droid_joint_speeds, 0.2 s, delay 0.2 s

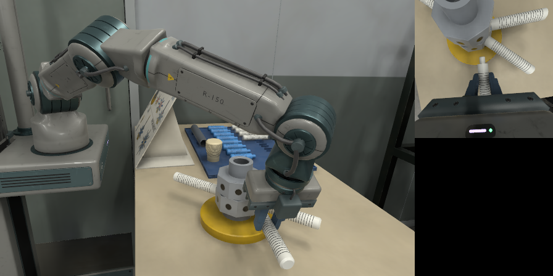R joints 66 67 37 50 -18 83 -124, 500 -461 78, 3 35 -93, 99 -11 -1, 22. Torso joints 554. Base. Camera 274 -850 391, 25 91 -33, 97 -25 4

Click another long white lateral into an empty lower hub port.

[0.02, -0.04, 0.01, 0.15, 0.00, -0.08, 0.01, 1.00, 0.000, 0.000, 0.000, 0.00]
